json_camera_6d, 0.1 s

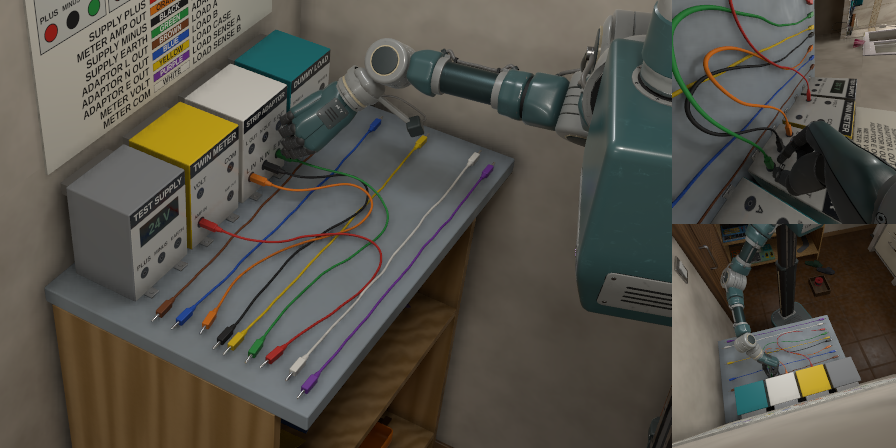R -72 -127 1779, -56 19 80, -55 64 -54, 0, tips 16 37 124, 17 59 126, 7 45 62, -11 43 56, -22 42 51. Base. Camera 1104, 6 -77 -63
{"arm": {"position": [-0.072, -0.127, 1.779], "rotation": [0.616, 0.745, 0.256, -0.551, 0.639, -0.537], "gripper": 0.000, "thumb": [0.016, 0.037, 0.124], "index": [0.017, 0.059, 0.126], "middle": [0.007, 0.045, 0.062], "ring": [-0.011, 0.043, 0.056], "little": [-0.022, 0.042, 0.051]}, "base": [0.000, 0.000, 0.000]}

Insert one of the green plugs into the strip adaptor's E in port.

{"arm": {"position": [-0.042, -0.157, 1.763], "rotation": [0.517, 0.843, 0.149, -0.656, 0.503, -0.563], "gripper": 0.005, "thumb": [0.016, 0.032, 0.124], "index": [0.017, 0.063, 0.126], "middle": [0.007, 0.045, 0.065], "ring": [-0.011, 0.042, 0.058], "little": [-0.022, 0.041, 0.053]}, "base": [0.000, 0.000, -0.001]}
